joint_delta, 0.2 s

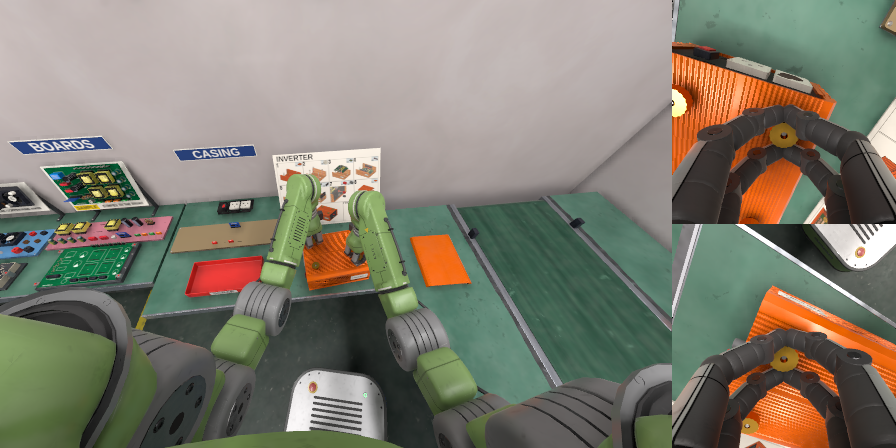R joints -23 0 54 58 123 145 11, 500 -22 924, 0 0 -100, -70 71 0, 0, tips 19 -3 146, 18 7 146, -18 4 146, -18 -6 146. L joints -6 2 53 55 124 142 -15, 544 149 924, 0 0 -100, 82 57 0, 0, tips 19 5 146, 18 -6 146, -18 -5 147, -18 5 146. Torso joints 753. Base. Head 7 52. Camera 109 9 1593, 61 7 -79, 12 -99 0

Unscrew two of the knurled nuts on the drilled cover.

R500484545456523470253500t500515492i500478488m500479488r500522488 L500521450545474533745500t500485492i500521489m500523487r500479488 B500500500
